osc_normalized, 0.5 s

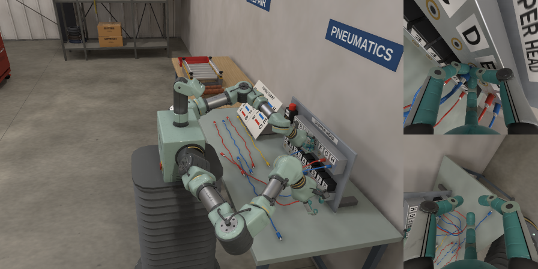R 448 -432 329, 61 0 -79, -79 0 -61, 32, tips 0 -24 146, 21 12 147, -20 12 147. L 698 12 258, 81 -1 -59, 59 -1 81, 5, tips 0 6 140, 12 -4 143, -13 -4 143. Base. Camera -152 -1137 1112, 20 83 -52, 98 -21 4

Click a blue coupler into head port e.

[0.003, 0.000, -0.001, 0.000, 0.000, 0.000, 0.56, 0.000, 0.000, 0.000, 0.000, 0.000, 0.000, 0.000, 0.000, 0.000, 0.004, -0.001, -0.005, 0.000, 0.000, 0.000, 1.00, 0.000, 0.008, 0.006, 0.000, 0.000, 0.000, 0.013, -0.010, -0.007, 0.000, 0.000, 0.000]
